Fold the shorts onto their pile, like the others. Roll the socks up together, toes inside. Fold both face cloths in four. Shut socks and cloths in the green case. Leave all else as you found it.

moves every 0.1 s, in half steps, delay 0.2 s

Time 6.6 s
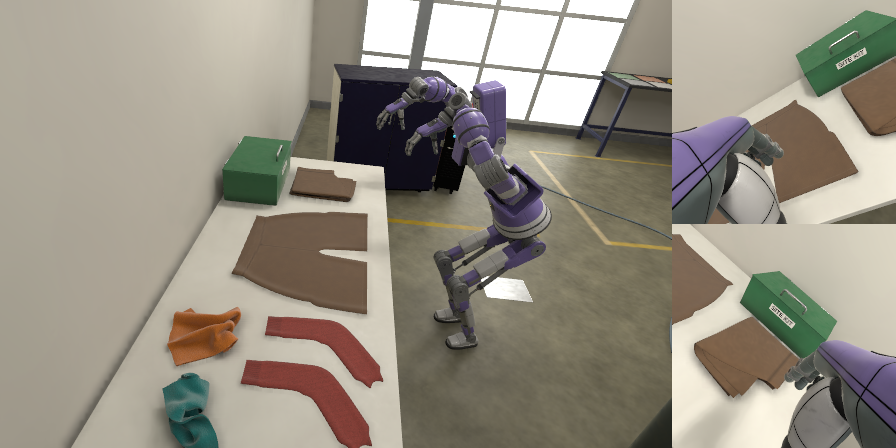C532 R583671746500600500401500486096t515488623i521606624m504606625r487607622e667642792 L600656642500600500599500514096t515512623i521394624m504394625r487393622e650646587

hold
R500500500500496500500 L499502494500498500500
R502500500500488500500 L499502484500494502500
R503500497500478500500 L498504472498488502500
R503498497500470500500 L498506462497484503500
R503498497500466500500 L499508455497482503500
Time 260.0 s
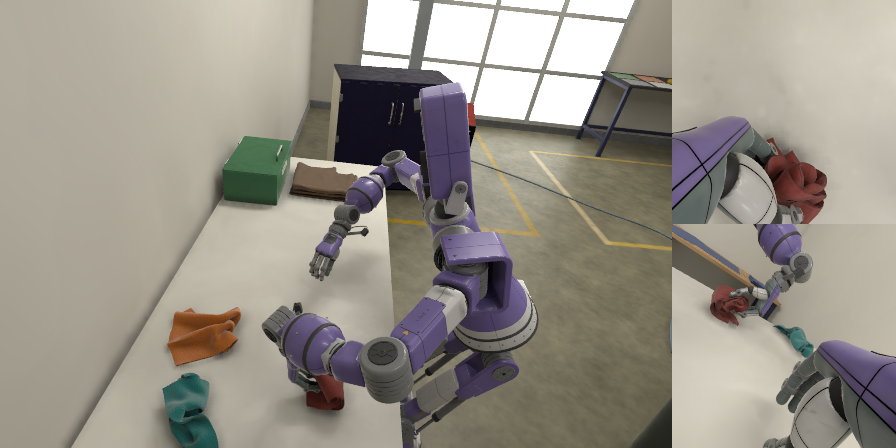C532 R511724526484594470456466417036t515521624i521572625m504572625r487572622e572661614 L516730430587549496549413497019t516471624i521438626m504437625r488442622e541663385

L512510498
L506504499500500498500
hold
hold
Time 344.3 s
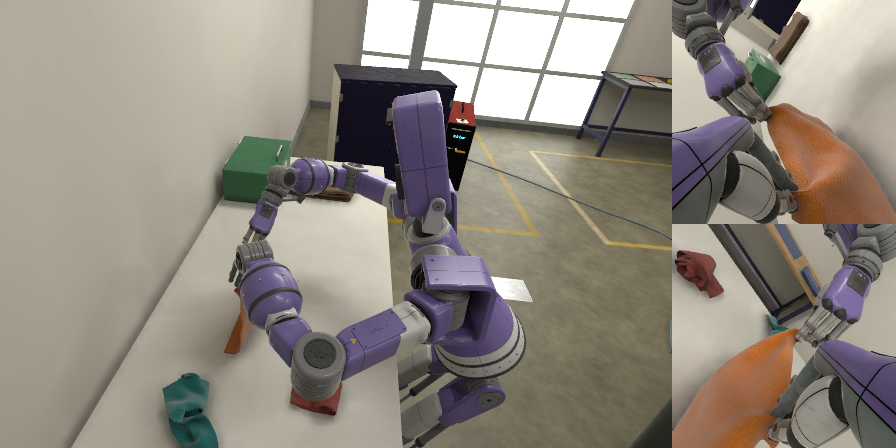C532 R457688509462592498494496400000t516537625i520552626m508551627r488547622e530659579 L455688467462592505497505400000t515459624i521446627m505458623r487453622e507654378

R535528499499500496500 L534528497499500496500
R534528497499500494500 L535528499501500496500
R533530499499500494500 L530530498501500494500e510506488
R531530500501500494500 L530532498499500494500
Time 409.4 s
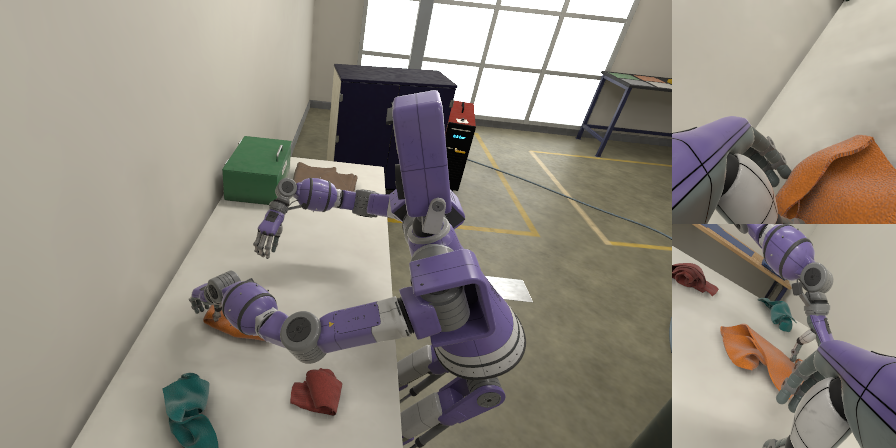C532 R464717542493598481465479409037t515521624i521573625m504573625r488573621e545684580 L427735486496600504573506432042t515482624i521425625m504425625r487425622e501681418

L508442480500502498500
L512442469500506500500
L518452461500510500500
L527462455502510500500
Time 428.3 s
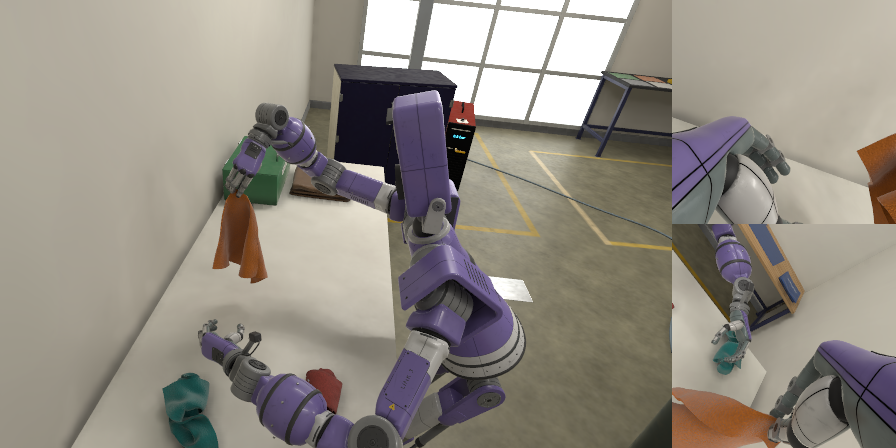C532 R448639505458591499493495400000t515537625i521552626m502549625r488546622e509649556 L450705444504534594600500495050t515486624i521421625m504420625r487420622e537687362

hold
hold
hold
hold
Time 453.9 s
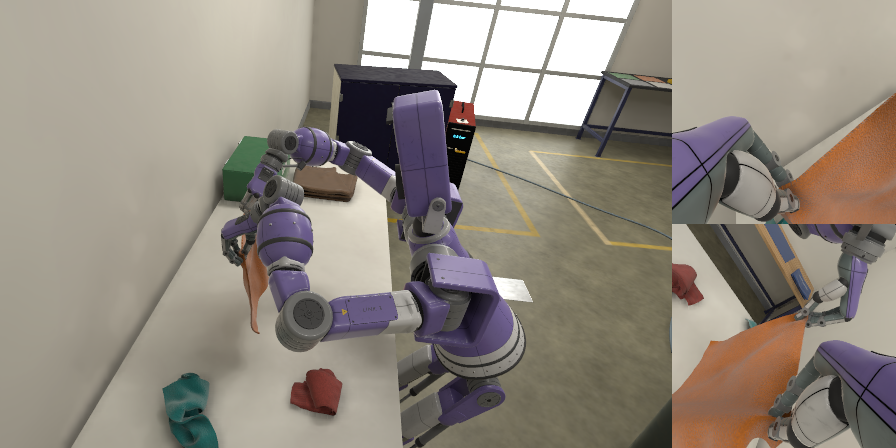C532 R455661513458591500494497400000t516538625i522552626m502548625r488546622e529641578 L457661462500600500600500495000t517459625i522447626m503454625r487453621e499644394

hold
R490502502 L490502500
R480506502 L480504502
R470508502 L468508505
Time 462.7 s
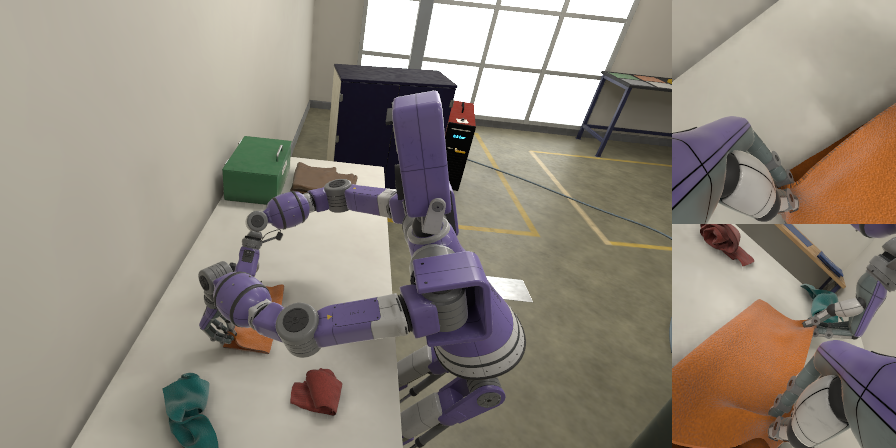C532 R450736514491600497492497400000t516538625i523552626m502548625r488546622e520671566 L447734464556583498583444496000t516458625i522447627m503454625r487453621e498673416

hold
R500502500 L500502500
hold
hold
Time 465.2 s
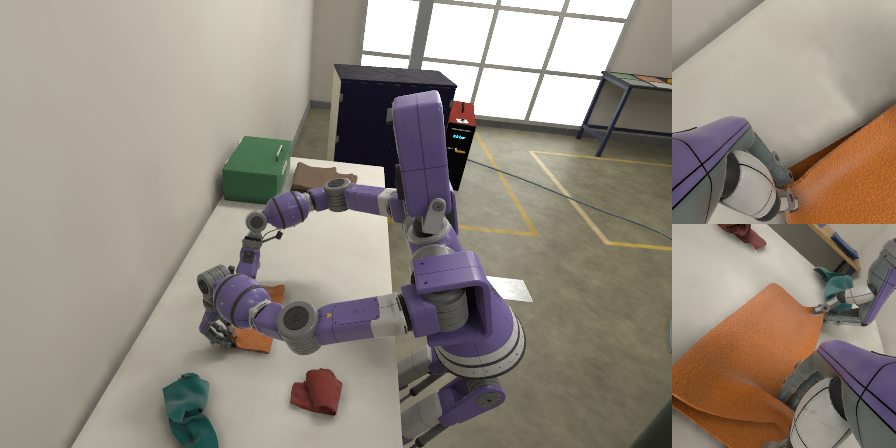C532 R451739521494599508491508401041t515519624i521575625m504575626r488575622e519669566 L446736465557582498582443496000t516458625i522447627m503454625r487453621e498674419

R502502536m500498499
R502504540i500495500m501496499
R502504540i500493500m501495499
R503500534i500493500
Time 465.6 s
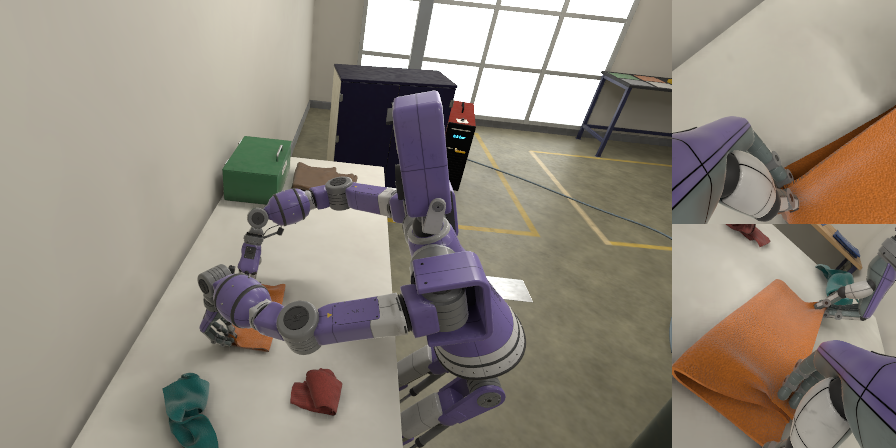C532 R451738527493599508491508401044t515519624i521579625m504578626r488575622e521669568 L447737465557582498582443496000t517458625i522447627m503454625r487453621e498674419

R504494536i500489499m499500500
R505476525496500501500i500498499
R508462517492500500500i500502500 L500500500
R511454512490498500500m500501500
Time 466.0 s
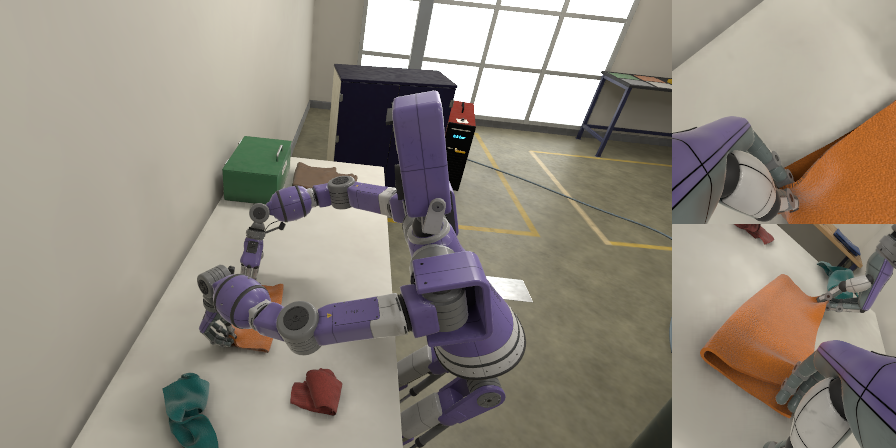C532 R452738535494599509491508401039t515519624i521572625m504573625r488575622e522669570 L447737465557582498582443496000t516458625i522447627m503454625r487453621e498674419

R509456506488498501500i500502500e514480517
R507472505i500501500
R502490502
hold
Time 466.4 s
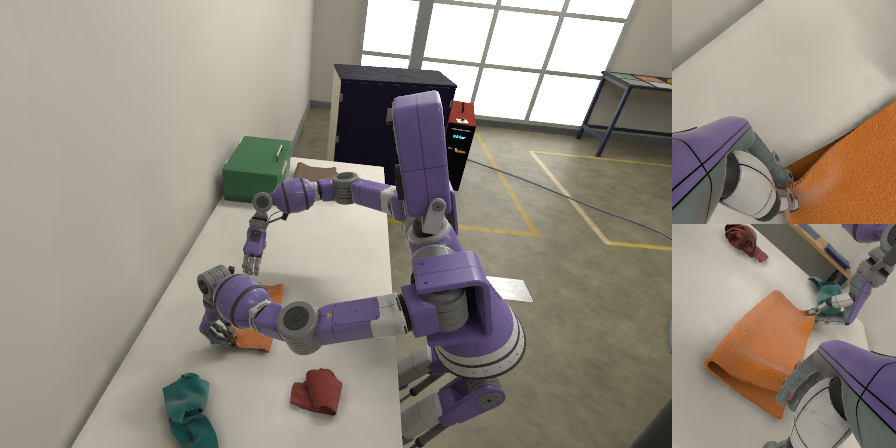C532 R454729537493600502492501400040t515519624i521574625m504574625r488575622e526666574 L446737465557582498582443496000t516458625i522447627m503454625r487453621e498674419

hold
Lt503464480i497525488m502509494
Lt502476488i498515493m501501497r500494501
Lt500501497i499496499m500490499r499486501
Lt498519500i499484500m500478502r499478501
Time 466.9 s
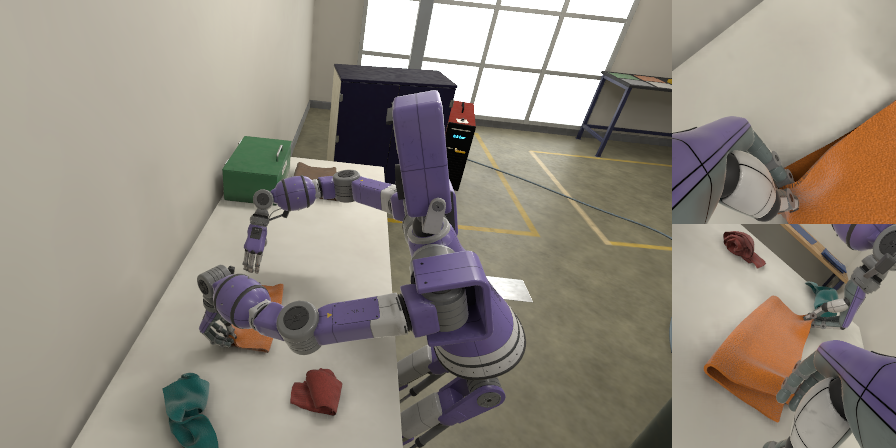C532 R454728537493600501492500400040t515519624i521574625m504574625r488575622e526665574 L447737465557582498582443496000t516458625i522447627m504454625r487453621e498674419

Lt498523501i499483499m501475502r500484500
Li499485499m501482500r501491499
Lt500507500i500494499m500493499r501494499
Li500499500m500499500
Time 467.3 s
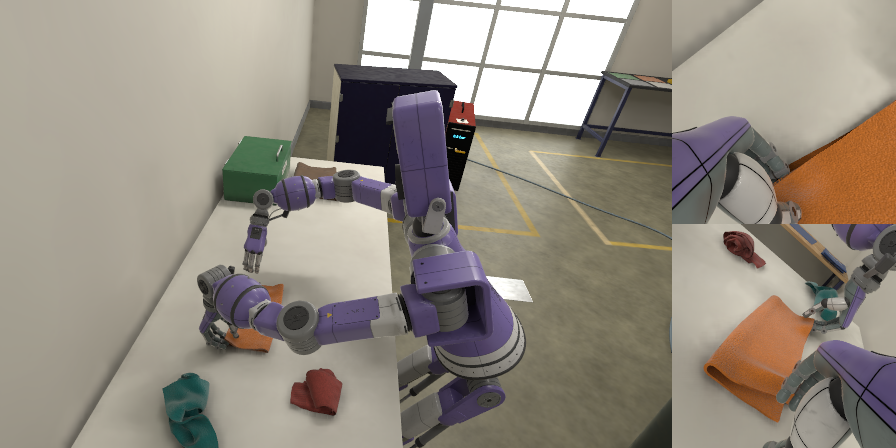C532 R454728537493600501492500400040t515519624i521574625m504574625r488575622e526665574 L447737465557582498582443496024t515472624i521433626m504434626r486433622e498674419

hold
Li500501500m500501500
hold
L500498500
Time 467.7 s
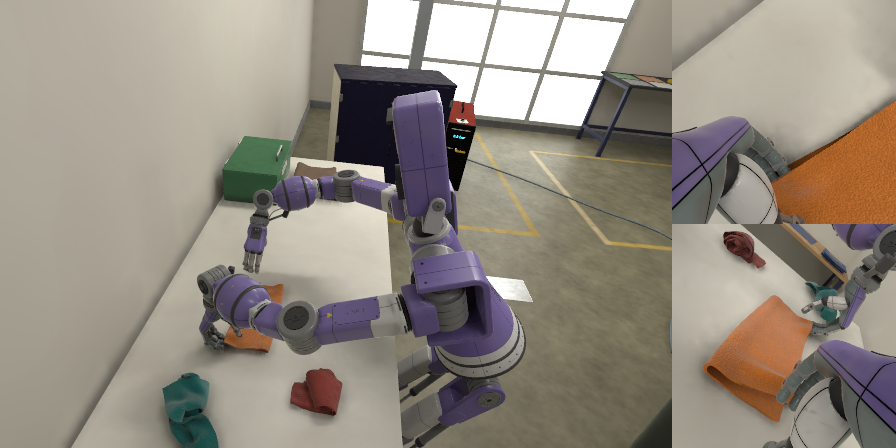C532 R454728537493600501492500400040t515519624i521574625m504574625r488575622e526665574 L447737465557582498582443496037t515479624i521427625m504427625r487427621e498674419

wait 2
L500498500
hold
L498496500
L492492500500500502500
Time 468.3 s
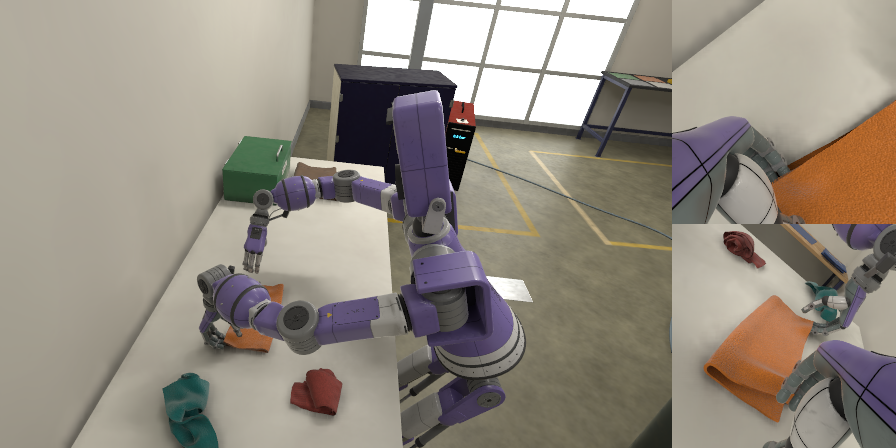C532 R454728537493600501492500400040t515519624i521574625m504574625r488575622e526665574 L447736465557582497582443496037t515479624i521428625m504427625r487427621e498674419

L484486499499500504500
L473480500500500508500
L469474498501502512500
L475470497503508516500
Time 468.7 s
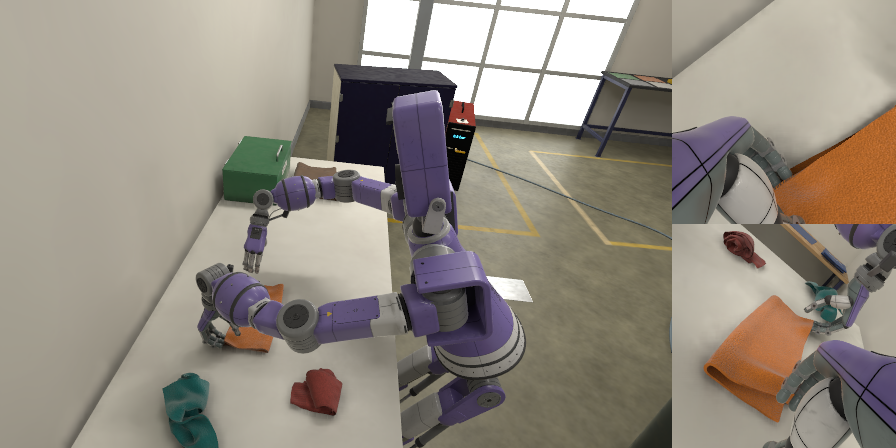C532 R454728537493600501492500400040t515519624i521574625m504574625r488575622e526665574 L445735465556583497583444496037t515479624i521428625m504427625r487427621e498673420

L487468495504516520500
L494466491505522522500e502490442
L499468488505524522500
L503472483505524523500
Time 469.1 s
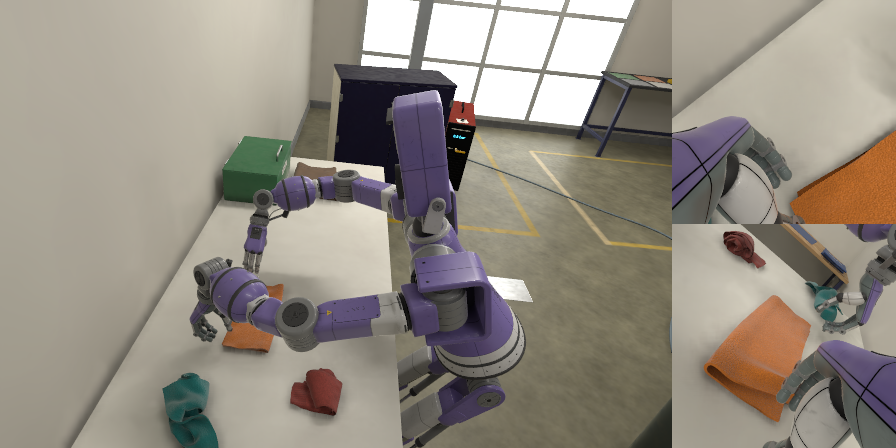C532 R454728538493600501492500400040t515519624i521574625m504574625r488575622e526665574 L440729464547588496588453490037t515479624i521428625m504427625r487427621e497671416

L506478478507522521500
L507484474506520519500
L506488472504520518500
L506494478502514512500
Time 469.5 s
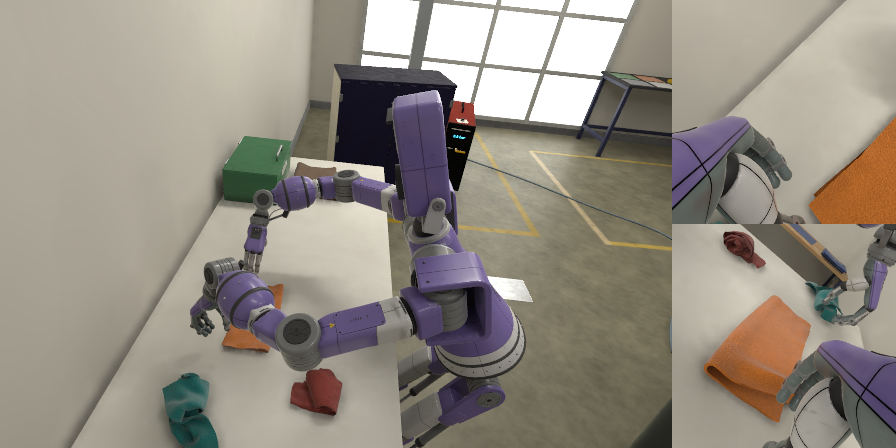C532 R454728537493600501492500400040t515519624i521574625m504574625r488575622e526665574 L439723461530595492591469474037t515479624i521428625m504427625r487427621e499670403

L503498483502510508500
L502500491
hold
L500500500
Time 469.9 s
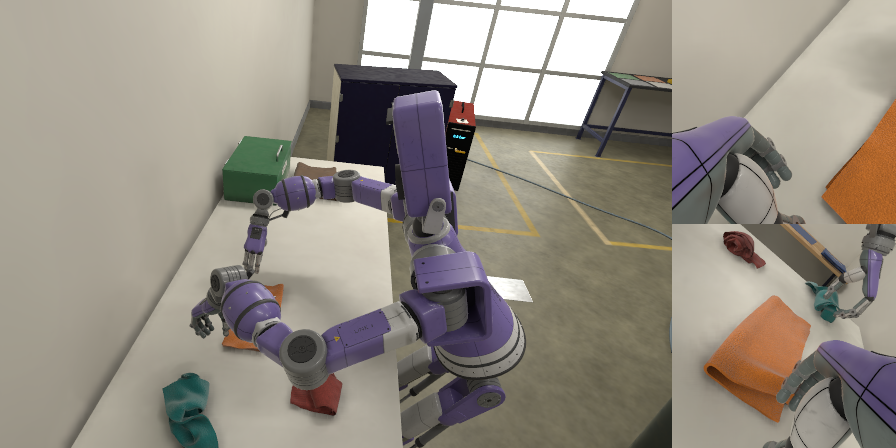C532 R454728537493600501492500400040t515519624i521574625m504574625r488575622e526665574 L440722456520598492590479463037t515479624i521428625m504427625r487427621e502671394

hold
R500500498
R498500490 L506504507502502502500
R494500481502500498500 L511508514503502505500
R490504471503500497500 L517514521504504507500
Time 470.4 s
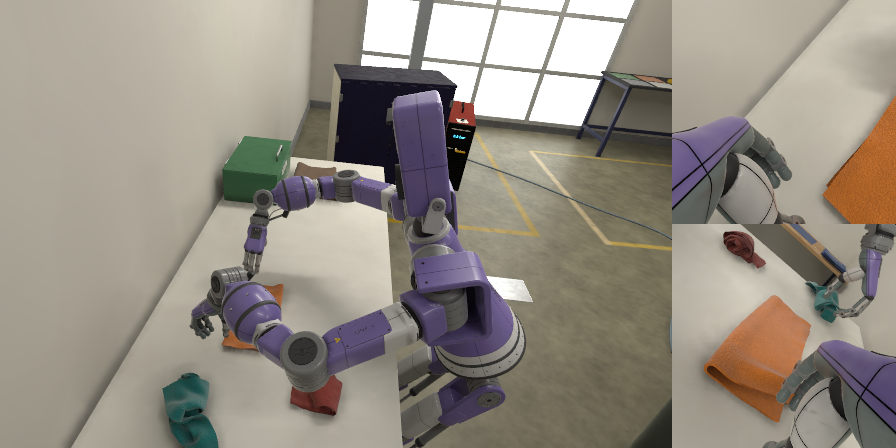C532 R454728537493600501492500400040t515519624i521574625m504574625r488575622e526665574 L440722456519598492590479462037t515479624i521428625m504427625r487427621e502671394

R486506464505500495500 L520520528504504509500
R487512466505500495500 L523524530504504509500
R487514470505500495500 L522526528504506509500
R490516473507500494500 L524530526506506511500
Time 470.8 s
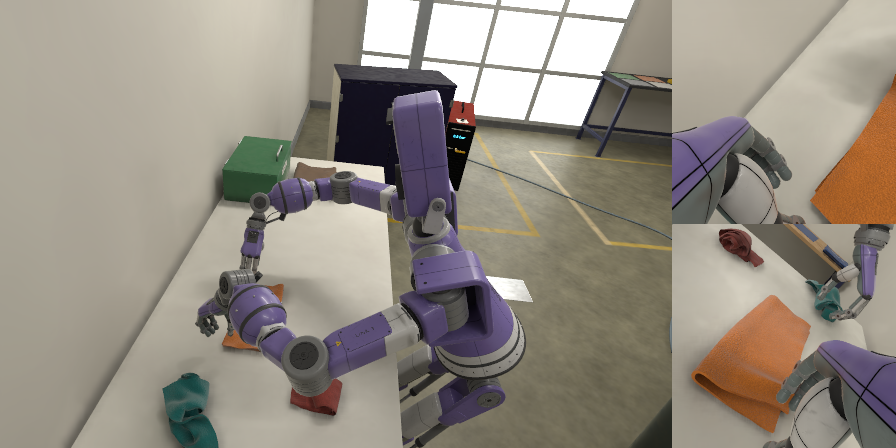C532 R452729532495600503492503400040t515519624i521574625m504574625r488575622e522666571 L443724460514599494590484460037t515479624i521428625m504427625r487427621e503673393

R493518479507500494500 L523532522506506511500e510520492
R495520487505500497500 L520534518506504509500e511518494
R499524494 L518534517504504509500
R500526500 L515536513504502507500
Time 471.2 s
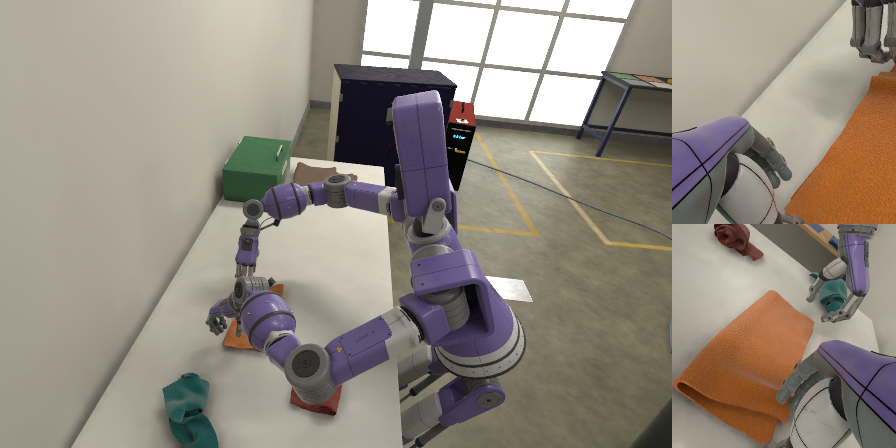C532 R450732527500600507492507401040t515519624i521574625m504574625r488575622e518667565 L447730465507600497589493456037t515479624i521428625m504427625r487427621e506678392

R500526500 L512532510503502505500
R498518500500500500500 L507524505
R500514500 L505516503500502502500
L502510502500500502500
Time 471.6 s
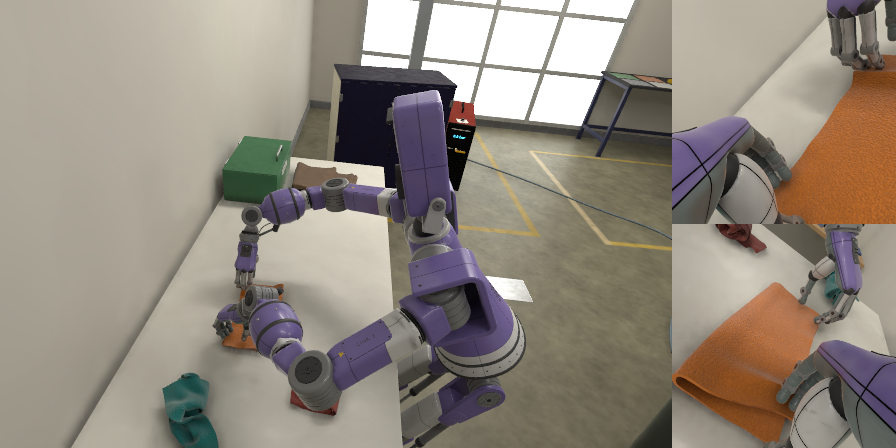C532 R450737526500600508492508401040t515519624i521574625m504574625r488575622e517669563 L450737468501600499589499454037t515479624i521428625m504427625r487427621e508682391

hold
Lt500499500
hold
hold
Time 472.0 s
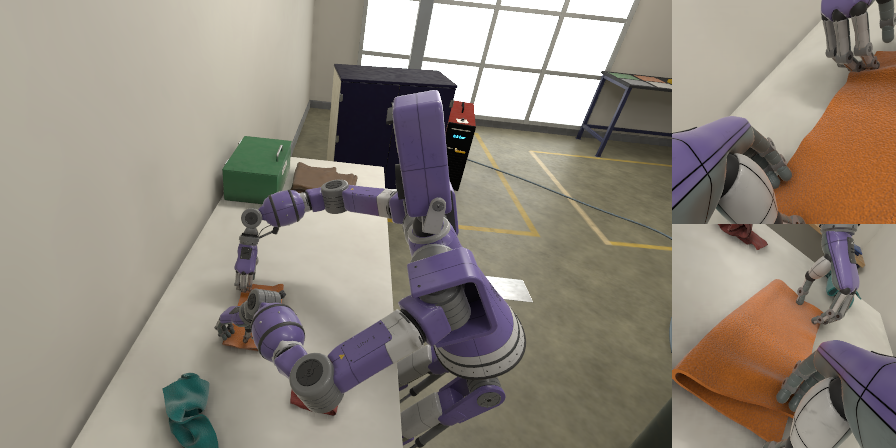C532 R450739526500600508492508401040t515519624i521574625m504574625r488575622e517670563 L451740469500600500589500454036t515479624i521428625m504427625r487427621e509684391

R500502500
hold
L498502500
R500502500 L498504500
R501502504
R502502510 L500502500m499500500
R503502516
R503502516i499500500m501500501
R503502516
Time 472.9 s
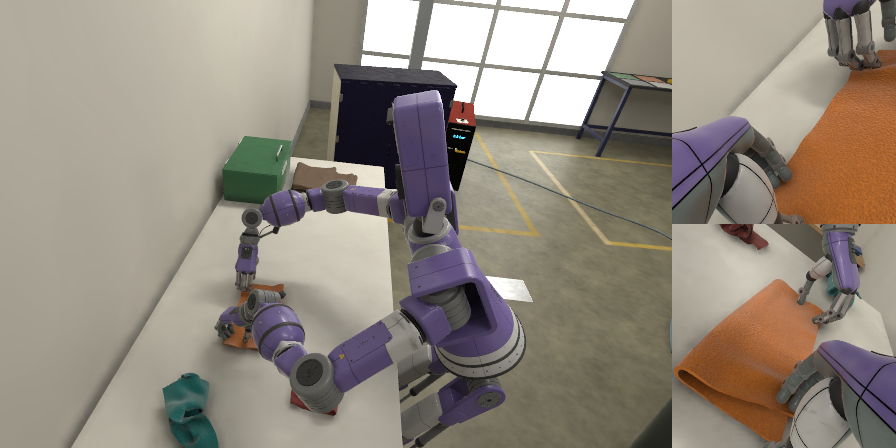C532 R450739527500600508492508401041t515519624i521575625m504574625r488575622e517670563 L451740469500600500589500454036t515479624i521428625m504428625r487427621e509684391

R505500515 Li501500500
R506502517
R504502518i500498500 Lm501500500
R503502516i501498500 Lt501500500
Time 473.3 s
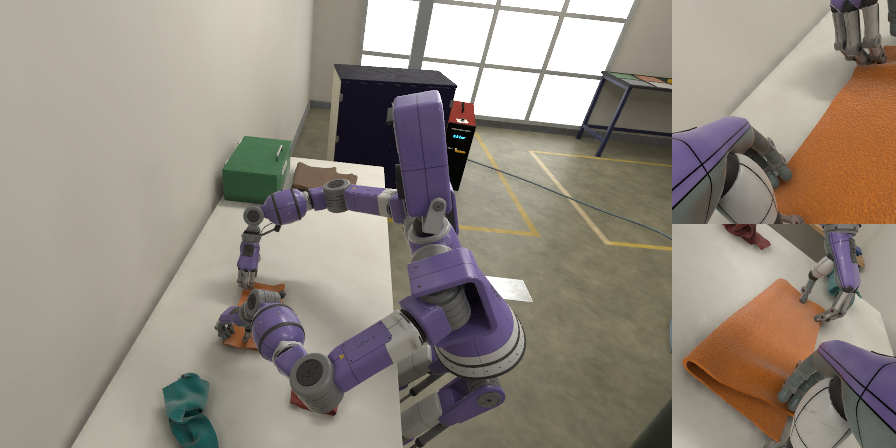C532 R451739530500600508492508401041t515519624i520576625m505575626r488575622e518670565 L451740469500600500589500454036t515479624i521428625m503428625r487427621e509684391

R503502514i501497500m499499499
R502502510 Li499500500
R502502510 L500504500
hold
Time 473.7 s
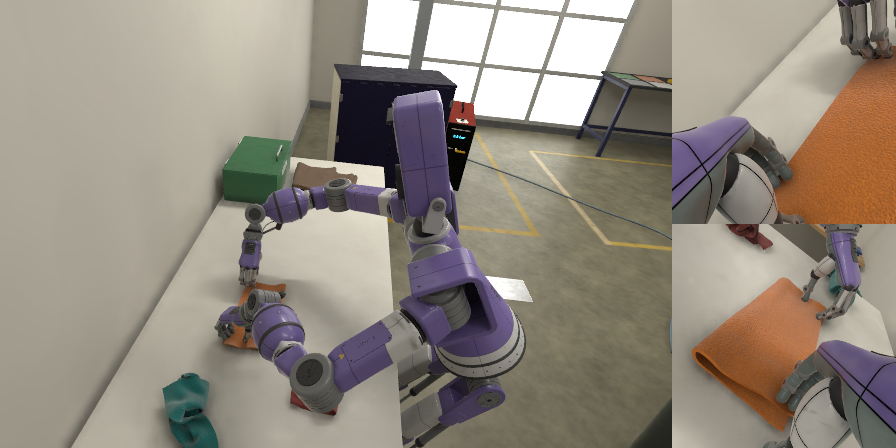C532 R452739533500600508492508401041t515519624i521575626m504575625r488575622e519670566 L451740469500600500589500454036t515479624i522428625m504428625r487427621e509684391

hold
Ri500497500 L500502498m500500501
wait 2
Lm499499500
R500500502t500498500i500499499m501502500r500503500 L500500500
R500490502i500500499m501503500 L500490500
R500476500r500502500 L500474500500500500500
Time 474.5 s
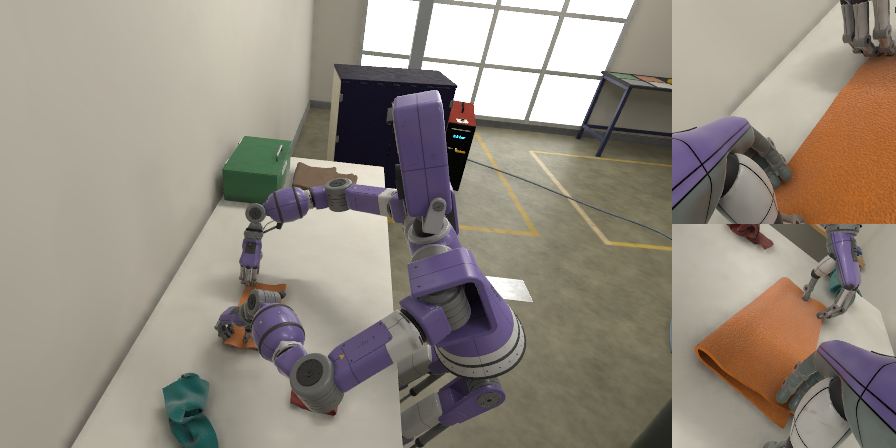C532 R452739534500600508492508401041t515519624i521575626m504574625r488575622e520670566 L451740469500600500589500453036t515479624i521428625m504428626r487427621e509684391

R498460500 L500454498502502500500
R499452496i500501500 L501444496502506502500t499500500m501500500
R501456484i500502500 L506446480503514503500
R500466469498500498500m499500500 L511454465503522505500
